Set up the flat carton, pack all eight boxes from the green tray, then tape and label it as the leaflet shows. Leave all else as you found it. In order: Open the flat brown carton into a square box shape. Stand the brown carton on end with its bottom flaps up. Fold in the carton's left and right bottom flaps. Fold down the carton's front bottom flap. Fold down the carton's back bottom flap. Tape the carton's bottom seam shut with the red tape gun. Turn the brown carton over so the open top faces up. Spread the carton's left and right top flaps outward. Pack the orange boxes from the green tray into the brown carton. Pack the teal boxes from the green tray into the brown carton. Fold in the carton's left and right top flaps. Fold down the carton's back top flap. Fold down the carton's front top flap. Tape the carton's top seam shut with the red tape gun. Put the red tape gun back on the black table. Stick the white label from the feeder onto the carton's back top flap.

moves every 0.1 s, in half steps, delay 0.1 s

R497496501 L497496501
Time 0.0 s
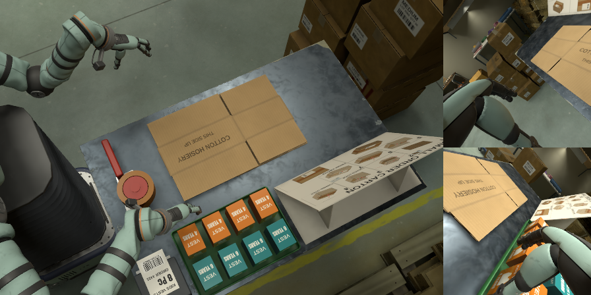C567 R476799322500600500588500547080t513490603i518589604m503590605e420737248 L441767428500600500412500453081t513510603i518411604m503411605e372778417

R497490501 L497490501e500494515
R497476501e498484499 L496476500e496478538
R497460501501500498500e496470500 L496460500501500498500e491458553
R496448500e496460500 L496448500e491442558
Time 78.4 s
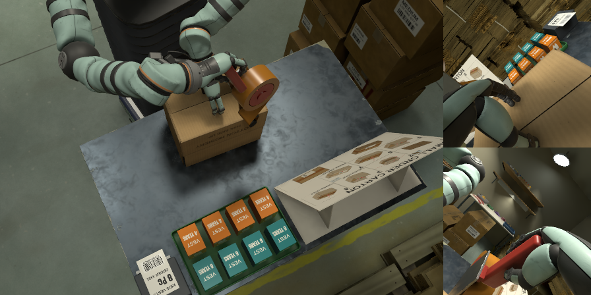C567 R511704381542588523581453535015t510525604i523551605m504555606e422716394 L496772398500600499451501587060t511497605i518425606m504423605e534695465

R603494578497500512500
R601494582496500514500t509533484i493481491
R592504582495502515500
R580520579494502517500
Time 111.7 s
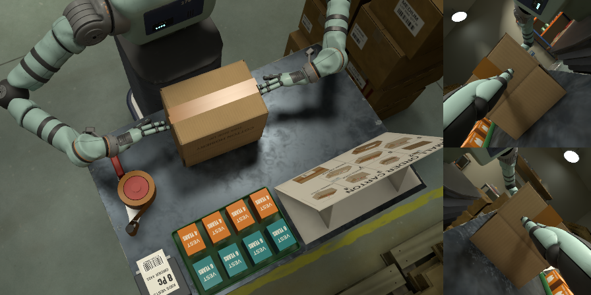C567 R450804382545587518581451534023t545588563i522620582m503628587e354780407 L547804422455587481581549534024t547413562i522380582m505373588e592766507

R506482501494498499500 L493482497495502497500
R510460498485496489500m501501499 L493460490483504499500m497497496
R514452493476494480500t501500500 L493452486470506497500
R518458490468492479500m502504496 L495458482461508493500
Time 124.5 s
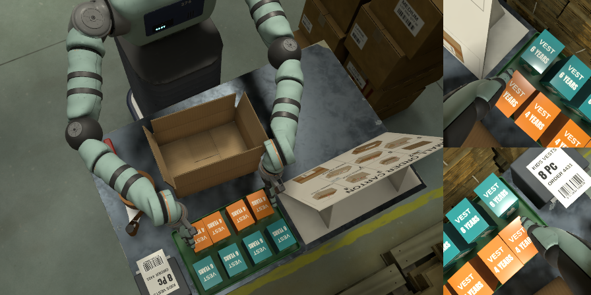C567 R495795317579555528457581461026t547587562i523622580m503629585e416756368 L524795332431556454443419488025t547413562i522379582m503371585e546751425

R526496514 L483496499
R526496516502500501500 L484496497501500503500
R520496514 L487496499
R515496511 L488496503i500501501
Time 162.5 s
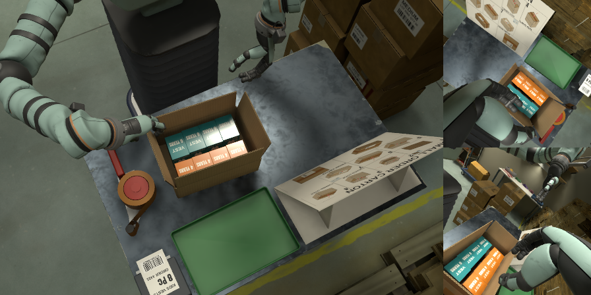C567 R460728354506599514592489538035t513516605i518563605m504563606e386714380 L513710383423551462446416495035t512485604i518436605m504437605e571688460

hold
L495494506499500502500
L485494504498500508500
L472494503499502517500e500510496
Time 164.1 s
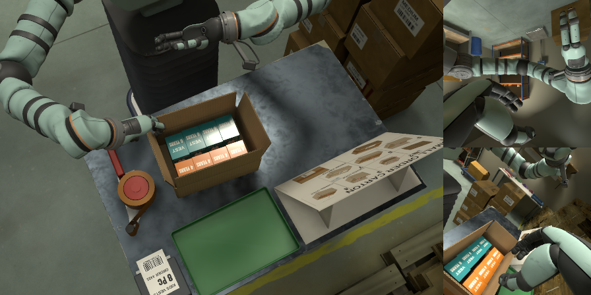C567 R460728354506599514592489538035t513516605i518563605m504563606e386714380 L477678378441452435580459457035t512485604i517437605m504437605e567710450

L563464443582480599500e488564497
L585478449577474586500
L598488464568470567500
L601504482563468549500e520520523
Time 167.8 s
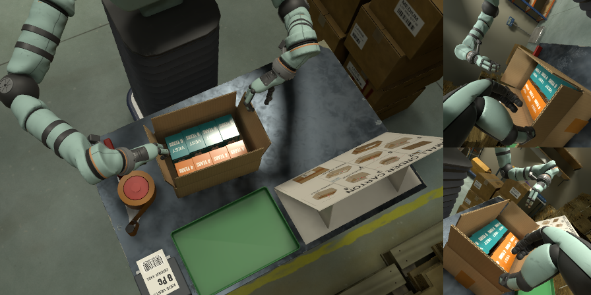C567 R459766354508599515592487538035t513516605i518563605m504563606e382733384 L529767394499596471591512539035t512485604i517437605m504437605e558765474

hold
hold
L501496503
hold
R501494503 L501496503
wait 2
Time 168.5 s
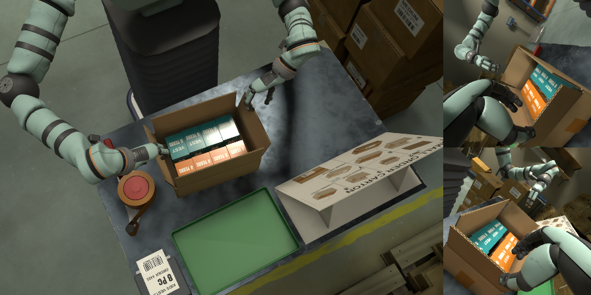C567 R460766354508599515592487538035t513516605i518563605m504563606e382732384 L530766394499596471591512539035t512485604i517437605m504437605e559765474

hold
R505520504t500506500i500495500m500494500 L496518500t500495500i500505500m500504500
R510542507 L492542498499500502500
R512550508t500506500m500494500 L490550498t500495500i500505500m500504500
R512546508t500505500i500495500m500494500 L487546499t500496500i500505500m500504500
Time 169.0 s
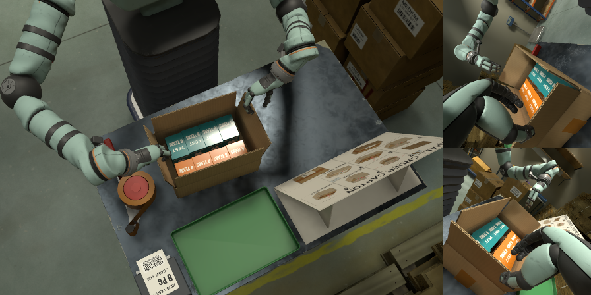C567 R461772354508599515592487538025t513521605i518559605m504558606e384736385 L529773393498596471591513539028t512481604i517441605m504441605e555769475

R508532506t500505500m500494500 L491534500t500496500i500505500m500504500
R504518506t500505500i500495500m500494500 L495518502t500496500i500505500m500504500e483512499
R502508505t500505500i500495500m500494500 L499508502t500496500i500505500m500504500
Rt500505500i500495500m500494500 L499500502t500496500i500505500m500504500
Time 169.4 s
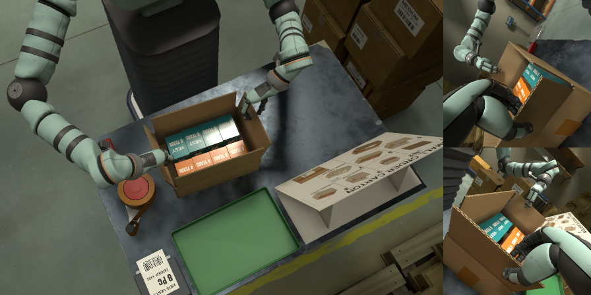C567 R463779355508599515592487538014t513526605i518554605m504552606e385739385 L527780392499596471591513539018t513477604i517446605m504445605e551772476

R499496502t500506500i500495500m500494500 Lt500496500i500506500m500504500
Rt500506500i500495500m500494500 Lt500496500i500506500m500504500
Rt500506499i500495500m500496499 Lt500496500i500506500m500504500
Ri500495500m500499499 Lt500496500i500506500m500504500
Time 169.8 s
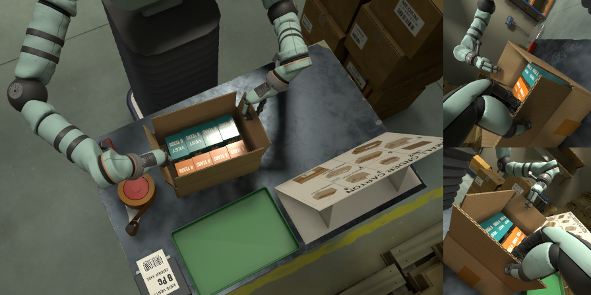C567 R463779355508599515592487538003t513532605i518548605m504546606e385739385 L527780392499596471591513539008t513472604i517453606m504450605e551772476

Rt500501500i500494500m500500499 Lt500495500m500504500
Rt500508497i500496498m500495498 Lt500495500i500502499m500504500
R503496503499500502500t502520492i499489494m500490496 L499498502501502498500t500500499i500501499m500504500
R506496507497502505500t504531484i498483490m501487494 L497498501502502496500t500501499m500504500
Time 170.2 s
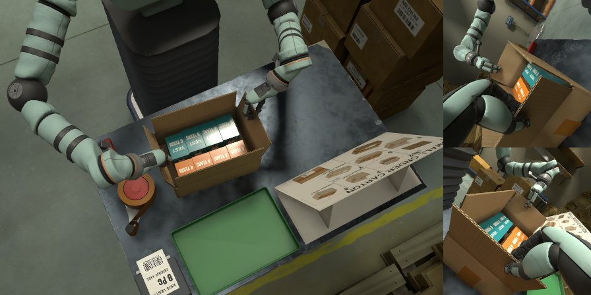C567 R462779355508599515592487538000t513533605i518545606m503545606e385739385 L527780392499596471591513539001t513469605i518456606m504455605e552772476

R512496517495506511500t504533481i498481489m501487493 L493498497503504488500t501486495i499511496m500502498
R520494529494508517500 L487496494507508481500t503473488i498517492m500505496
R525496536492510523500 L483494494508510477500t505464481i498522488m500507495
R531496538491510524500i498482490 L481496493509512476500t504466482
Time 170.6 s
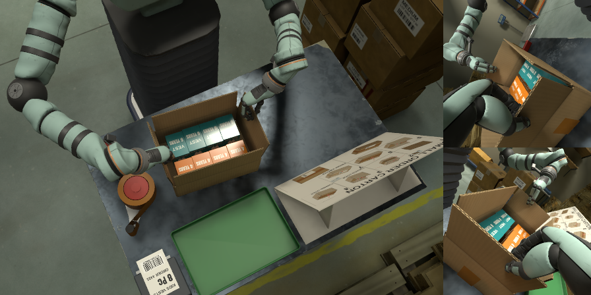C567 R465779358500599512594496535000t513534604i519544605m504544606e385738385 L525780391506596474593504535000t513469604i518459605m504457604e552770473

R532500537493512525500t505532482 L481500493507512475500i497522488
R532502535493512525500 L478504494507512475500
R531504532493510525500 L476506495508510473500
R533506528493508525500 L476508495508510473500e482484467
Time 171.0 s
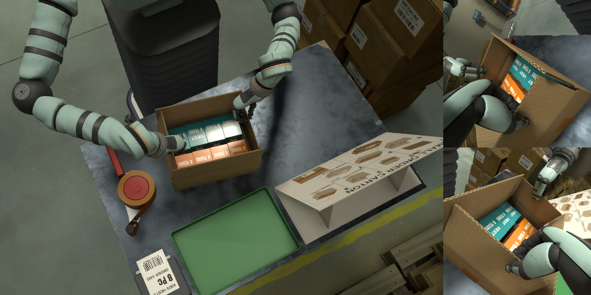C567 R471780366479598505595519525000t512534604i517544605m503544606e393735381 L521780390525595479595481526000t513468604i518458605m503457604e552763464

R534510522494506528500 L476512495505506474500
R533514515494504528500 L472516494505502474500
R532518512494500528500 L471520496506502472500
R531520510494498528500 L473522496506500472500
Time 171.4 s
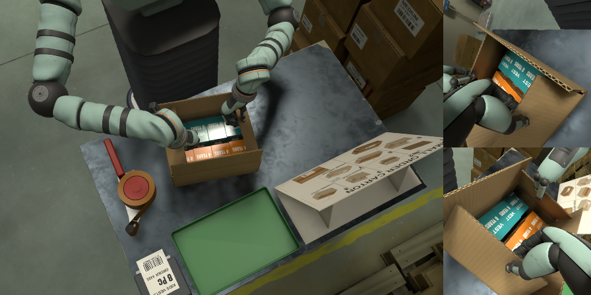C567 R477783369459591502589540520000t512534604i517544605m503544606e406731379 L516783388544588483589459521000t512468604i518459605m503457604e548760457

R524518509495500526500 L478522496506500477500
R519516507495500520500 L481518498504500482500
R513508506498500510500 L489510499502500490500
L496504500
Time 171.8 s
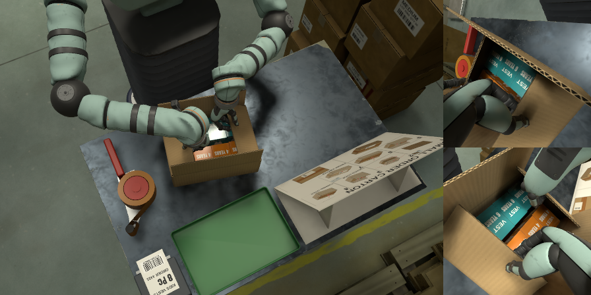C567 R481787370443582498581556518000t512535604i517545605m503544606e417730379 L512787387560579487580443519000t512468604i518459605m503457604e543758453

hold
hold
R505496504501496498500t503517493i500490496m501493497 L494498499504496506500t502482493i499511495m501504498
R506494505502494496500t500500499i500499500m500499500 L490496498507492508500t501500500i500501500m500501500e498484486
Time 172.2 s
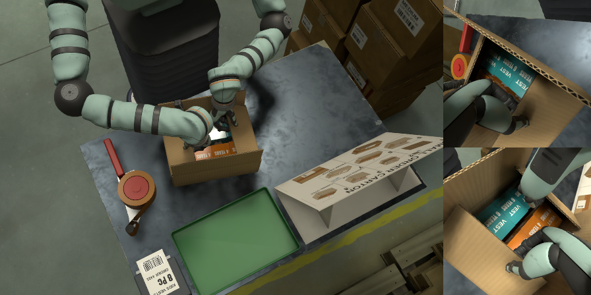C567 R481787370443582498580557517000t512535604i517545605m503545606e417730379 L512787387560579487579442519000t512468604i518459605m503457604e543758453

R508494506504498491500t500499500i500501500m500501500 L490496498509492513500t500501500i499499500m500499500e506480487
R509496504505500485500t500499500i500502500m499502500 L491498500506494520500t499500500i497498501m499498500e508492497
R507498503506502478500t500501500i500503500m500503500 L493500501505496528500t499499499i499497500m500497500
R507500503507502470500t500502499i500504500m500504500 L493502501504498535500t499498499i499496500m500496500
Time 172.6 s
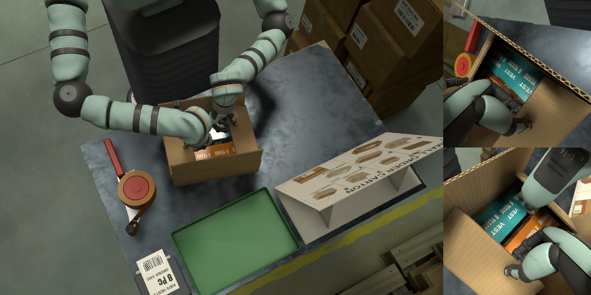C567 R482787371448585499583551520004t512529605i517546605m503545606e415731379 L511787387554584494583448521005t513474606i518458605m503456604e544755451

R510502502506502468500t501497498i500509500m500509499 L493502501503498537500t500502498i500486501m500491500
R510504502506502468500t501492497i500514500m500513499 L493504501502498538500t501507498i500483500m500486501
R510504502509502467500t501486497i501517500m500514499 L493506501502498538500t501510497i500483500m500485501
R510506502509502467500t501482497i501518500m500516500 L493506501505500537500t502507498
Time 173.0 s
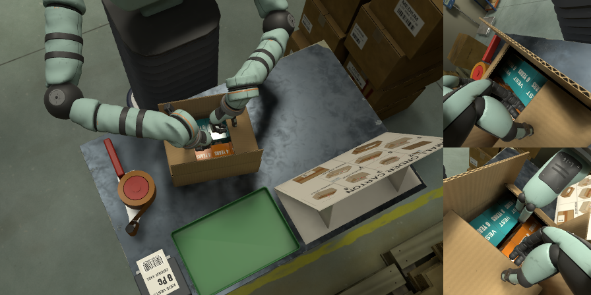C567 R485788371471596504594528520026t512518604i517557605m503556605e406740381 L508789387528596497594473521027t511484605i518444606m503444605e545759455

R508506502506502468500t501479497i501519500m500518500 L496504500505500537500i500495500
R506506501506502468500t501476498i500519500m500519500 L497506501505500537500t503501500
R504506500506502468500t502475497i500514500m500519500 L498506504505502537500t503499500
R504508500507502466500t502481496i500508500m500515500 L498506504503502537500t503499501e505506509
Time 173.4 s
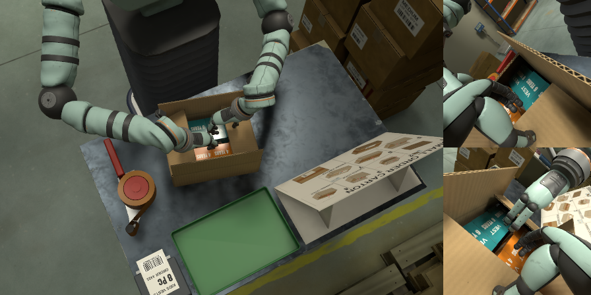C567 R488789371491599509598507520068t513495602i518578606m503575606e401746385 L506790386505600501598495520040t511489603i518437606m503437605e545761456

R503508499507502466500t500489496i500506499 L503506503500502538500t503497501
R503508499505504469500 L505506504497502536500t504496501
R504510500502504481500t497499498 L502508505495502526500t504496501
R506514501t497505502 L500510504497502516500t503496501
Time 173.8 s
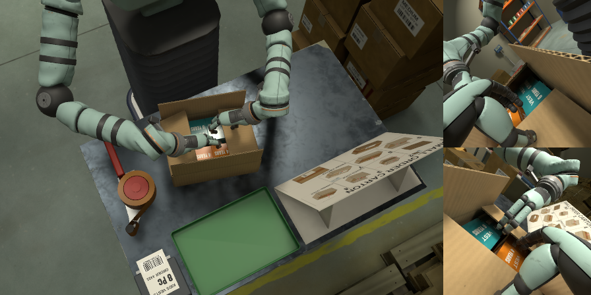C567 R490790371516598514597482517080t516475597i518589604m503589606e396755391 L506791387477597501596523517039t513489604i518437606m503437605e545764459

R507516499t497509505 L501510503499500513500t502496501
R507514499501502498500t497512506 L503510503499500513500
R507510499t496514506 L503506503498500514500t501497500
R508506502500500500500t496515506 L504502502499500513500
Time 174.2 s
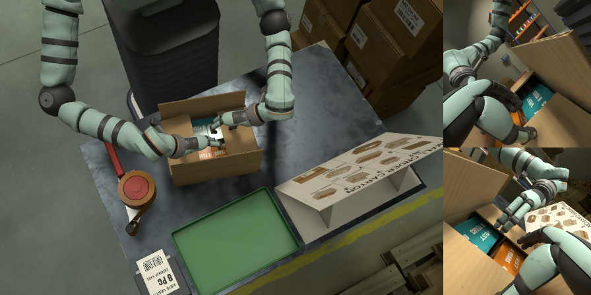C567 R491792371516598514597481516080t515477598i518589604m503590606e397756391 L506793387469595500594530515036t514486605i518437606m503437605e544765460

R509502504t496516505 L505500503497500512500
R509500504t497515505 L505500503497498512500t499499500e506500505
R510502502500500500500t498513504 L503500503499498513500t499500500
R510502502499500502500 L503500503499500513500t498501500e506498501
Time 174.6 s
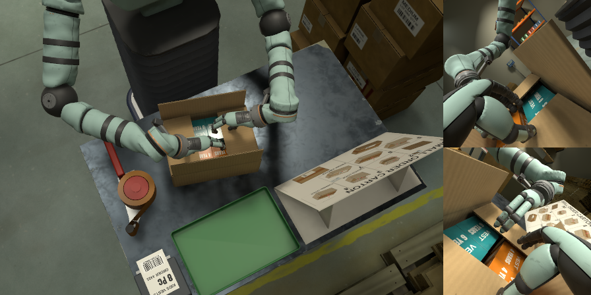C567 R493793371515598514597483516080t511490603i518589604m503590606e399756391 L506793387460592498591539515034t515483605i518437606m503437605e545765461

R508504502498500504500t500508502
R508506502498500508500t501506501 Lt498502500
R510504502498500510500t501504501 L499502502t498503500
R511504505498500510500t502502500
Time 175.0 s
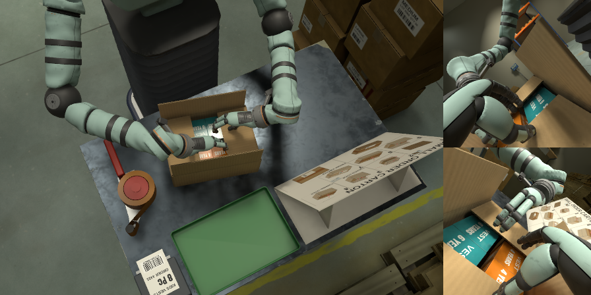C567 R495794371510599512598488516080t511495605i518589604m503590606e402754389 L506793387457590498589543515034t514484604i518437606m503437605e545765461

R511504505498500510500t502500500 Lt497503500
R510506502498500510500t502500500 Lt497503500
R505504503499500511500t502500500
R503504503500500509500t502500500 Lt497504500
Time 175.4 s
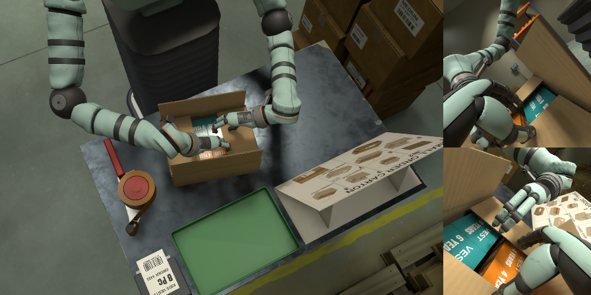C567 R497795371502599511599497516080t512493604i518589604m503590606e406752387 L506793387457590498589543515035t514484604i518437606m503437605e545765461

L502500501t497504500
R499500502499500502500
hold
Rt502500500m500500499
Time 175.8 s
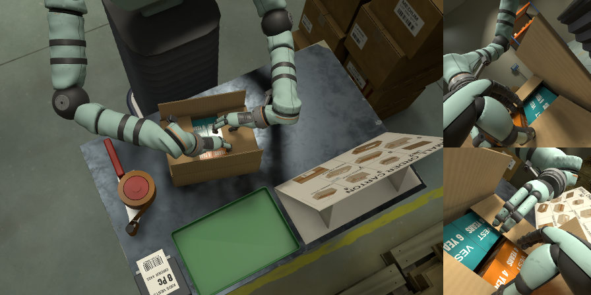C567 R497796372498599510599500516080t513492604i518589604m503590606e407751387 L506793387456590498589543515036t512485604i518437606m503437605e545765461

hold
Lt499504500
hold
hold
Rt502500499 Lt499504501
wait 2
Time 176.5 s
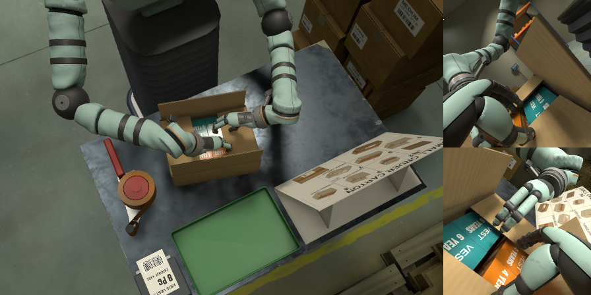C567 R497796372498599510599501516080t513492603i518589604m503590605e407751387 L506793387456590498589544515036t512486604i518437606m503437605e545765461

Rt503500500m500500501
Rt503502500 Lt500504500
hold
Rt501502500
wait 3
Rt500502500 Lt500504500
Rt499502500
Lt500503500i500501500
L503484503500494500500t501500500i500502500m501500500
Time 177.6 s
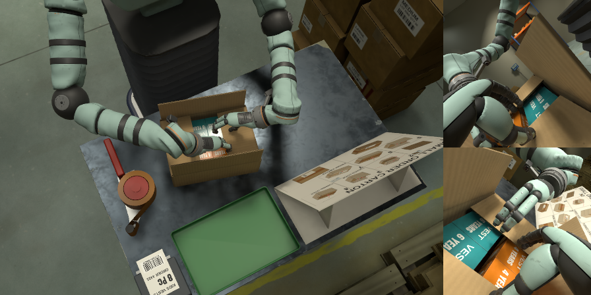C567 R497796372498599511599501516080t515493602i518589604m503590606e407751387 L506793387456590498589543515036t512486604i518437606m503437605e545765461

L506460505501486498500t501490499i500507499m501503500
Rt498501500 L507440510504476495500t502477495i499514497m501507498
R501500503 L500432513507466494500t503467489i499521494m500512497
L491438520507458494500t500499500i500499500m500501500
